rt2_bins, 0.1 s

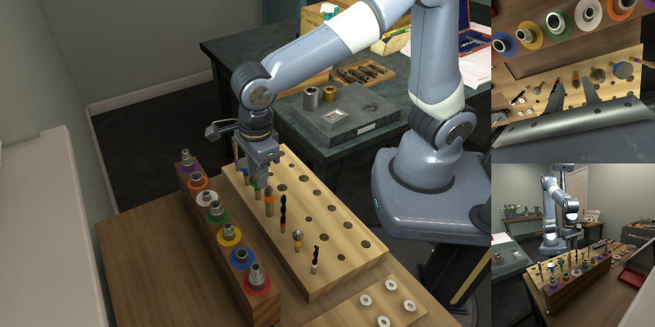R 475 191 977, 1 1 -100, 59 -81 0, 36. Base. Camera 387 722 1506, 15 -73 -67, -99 -15 -6

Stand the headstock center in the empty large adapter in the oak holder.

0 122 124 125 128 128 128 172 128 128 128
